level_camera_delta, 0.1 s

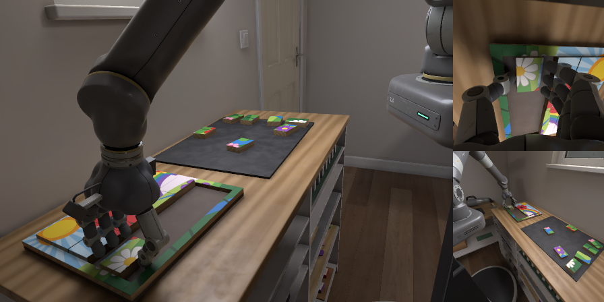R -200 340 450, -17 98 10, -84 -20 50, 55, tips 0 -39 175, 30 39 178, 0 39 178, -30 39 178. Base. Camera 385, -3 36 93, 100 8 0

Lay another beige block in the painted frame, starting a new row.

R494498504501500502504t500497500i500501500m500501500r500501500 B500500500
